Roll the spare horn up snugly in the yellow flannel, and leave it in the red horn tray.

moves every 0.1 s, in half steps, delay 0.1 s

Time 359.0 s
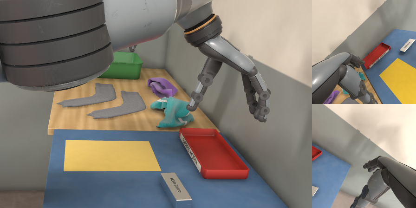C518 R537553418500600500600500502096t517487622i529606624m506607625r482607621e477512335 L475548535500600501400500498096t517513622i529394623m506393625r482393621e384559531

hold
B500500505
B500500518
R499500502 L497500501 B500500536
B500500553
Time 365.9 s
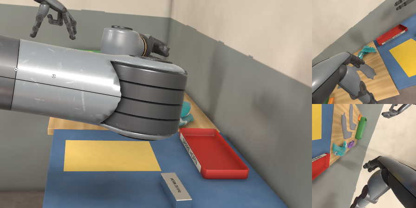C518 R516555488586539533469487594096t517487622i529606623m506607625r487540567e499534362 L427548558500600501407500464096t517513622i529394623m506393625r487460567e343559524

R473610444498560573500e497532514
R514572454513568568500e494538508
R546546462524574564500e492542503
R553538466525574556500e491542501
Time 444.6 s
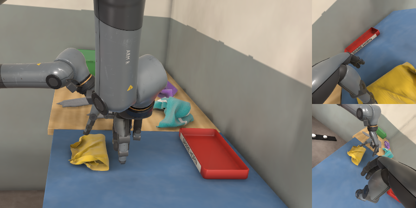C518 R491591446499600501488499599041t517518624i526575624m506575624r487540567e481479362 L477608517505600501402505483096t517513622i529394623m506393625r487460567e362576522

L498524504
L497524503
L490520503
L487516501
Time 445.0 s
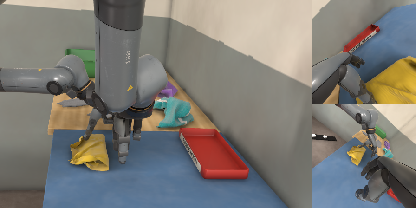C518 R491591446499600501488499599041t517518624i526575624m506575624r487540567e481479362 L477613519505600501402505483096t517513622i529394623m506393625r487460567e361577521

L484512502
L484510502
L481510503
L480510502
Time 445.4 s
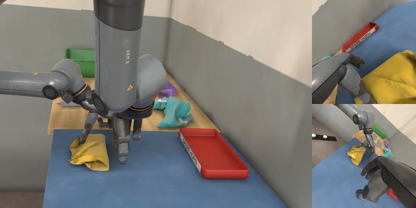C518 R491591446499600501488499599041t517518624i526575624m506575624r487540567e481479362 L474616519505600501402506483096t517513622i529394623m506393625r487460567e357577520

L480508502
L481504505
L480504507
L480504507
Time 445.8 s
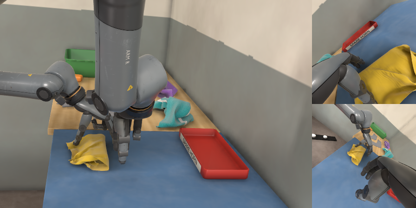C518 R491591446499600501488499599041t517518624i526575624m506575624r487540567e481479362 L469618520506600501402506483096t517513622i529394623m506393625r487460567e353576519

L480502507
L481500505
L488500504
hold
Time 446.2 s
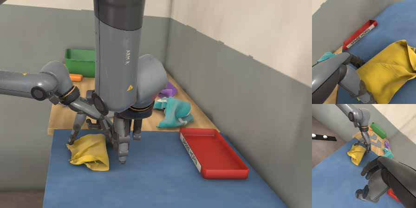C518 R491591446499600501488499599041t517518624i526575624m506575624r487540567e481479362 L465618521506600501402506483096t517513622i529394623m506393625r487460567e348574518

hold
hold
L503486499t500491502i499505502m500505500
L503470497t500486502i499511502m500511500
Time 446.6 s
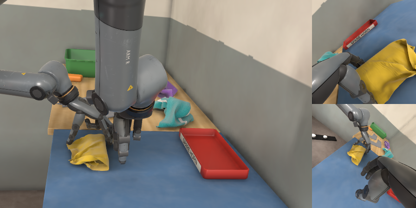C518 R491591446499600501488499599041t517518624i526575624m506575624r487540567e481479362 L465618522505600501402505483096t517513622i529394623m506394625r487460567e348573518

L509466489499500502500t500486502i499513501m500511500
L513472479500498504500i499511500m500511500
L517478470500498504500t500496500i499507499m500504500
L520482463498500504500i500503499m500505499
